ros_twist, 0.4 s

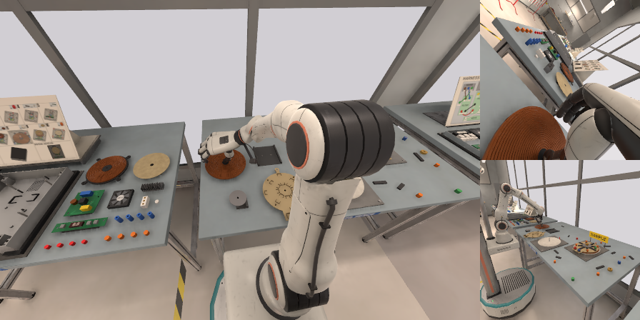R 577 188 49, 34 20 -92, 0 98 21, 72, tips 22 20 176, 30 113 178, 6 113 178, -18 113 173, -39 117 156. Base. Head -8 47. Camera 20 146 631, 68 -10 -73, -14 -99 0

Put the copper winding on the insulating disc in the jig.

twist: {linear: {x: -0.002, y: 0.027, z: -0.014}, angular: {x: 0.00, y: 0.00, z: 0.00}}
gripper: {position: 0.071}
thumb: {thumb_x: 0.000, thumb_y: 0.000, thumb_z: 0.000}
index: {index_x: 0.000, index_y: 0.000, index_z: 0.000}
middle: {middle_x: 0.000, middle_y: 0.000, middle_z: 0.000}
ring: {ring_x: 0.000, ring_y: 0.000, ring_z: 0.000}
little: {little_x: 0.000, little_y: 0.000, little_z: 0.000}
cmd_vel: {linear: {x: 0.000, y: 0.000}, angular: {z: 0.000}}
head: {pan: 0.00, tilt: 0.00}
